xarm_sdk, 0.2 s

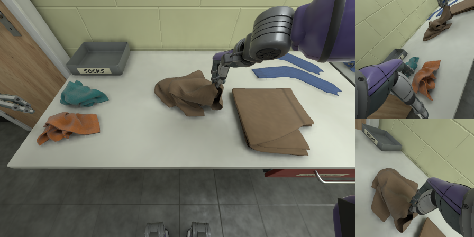R 548 -135 937, 0 0 -100, 96 27 0, 0, tips 15 39 125, 21 53 126, 3 54 126, -12 47 121. L 380 480 932, 0 0 -100, -87 49 -1, 96, tips 15 12 123, 21 -106 124, 4 -106 125, -13 -107 122. Base. Head 0 55. Camera 171 0 1258, 57 0 -82, 0 -100 0
right.set_servo_cartesian([548.3, -134.7, 937.5, -180.0, 0.0, 105.9])
right.set_gripper_position(2)
right.move_thumb(15.3, 38.5, 125.2)
right.move_index(21.4, 53.0, 125.9)
right.move_middle(3.4, 54.5, 126.2)
right.move_ring(-12.5, 47.1, 121.2)
left.set_servo_cartesian([380.4, 480.1, 931.9, -179.7, 0.0, -119.6])
left.set_gripper_position(850)
left.move_thumb(15.1, 12.0, 123.1)
left.move_index(21.1, -105.7, 124.2)
left.move_middle(4.0, -106.3, 125.3)
left.move_ring(-12.5, -106.8, 121.6)
base.move(0.0, 0.0, 0.0)
head.move(0.1, 55.0)

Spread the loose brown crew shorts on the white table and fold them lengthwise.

right.set_servo_cartesian([548.3, -136.2, 951.4, -179.9, 0.0, 105.9])
right.set_gripper_position(0)
right.move_thumb(21.3, 81.1, 101.6)
right.move_index(19.2, 28.9, 113.4)
right.move_middle(5.0, 41.2, 119.2)
right.move_ring(-12.5, 47.0, 121.1)
left.set_servo_cartesian([380.4, 480.1, 931.7, -179.7, 0.1, -119.6])
base.move(-0.1, -0.2, 0.0)
